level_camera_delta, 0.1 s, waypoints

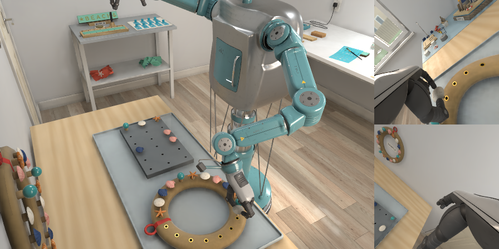R -225 285 1232, 0 100 0, -89 0 -45, 96, tips 15 -12 123, 21 106 124, 4 106 125. L 160 753 609, 1 100 -1, -59 1 80, 17, tips 17 -24 106, 18 -68 108, 7 -44 65. Base. Camera 820, 0 57 82, 100 0 0

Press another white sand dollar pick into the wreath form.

R500500500500500500500 L500500500500500500497t499499499i500504499m500500501 B501501500
